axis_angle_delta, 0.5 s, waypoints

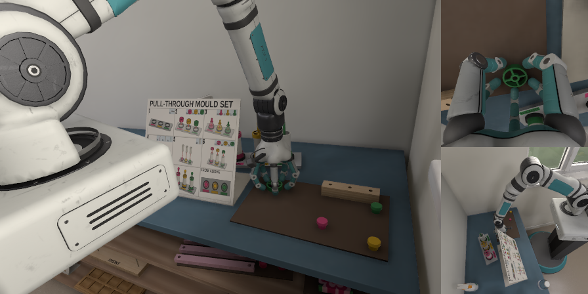R 579 44 21, 0 0 -100, 81 59 0, 57, tips 0 -37 146, 35 -11 146, 22 30 146, -21 30 146, -35 -11 146. Base. Camera -2 -375 495, 61 67 -42, 68 -72 -13

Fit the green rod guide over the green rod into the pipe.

position: 0.0 0.0 0.0; rotation: 0.25 -0.19 -0.95 0.1; gripper: 3.9; thumb: 0.0 1.0 0.0; index: -0.8 0.2 0.0; middle: -0.6 -0.8 0.0; ring: 0.6 -0.8 0.0; little: 0.7 0.2 0.0
